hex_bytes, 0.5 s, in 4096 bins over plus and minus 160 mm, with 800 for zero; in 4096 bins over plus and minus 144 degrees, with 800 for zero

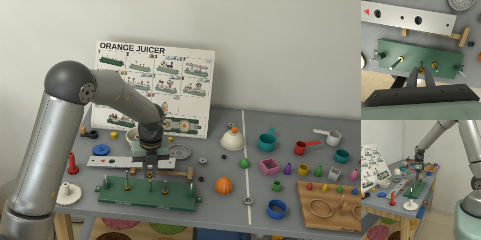R -48 895 933, -1 100 0, 98 1 18, 17. Base. Camera 990, 3 59 81, 100 -5 0

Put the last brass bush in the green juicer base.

7EF80A85D800800800DF0800800800
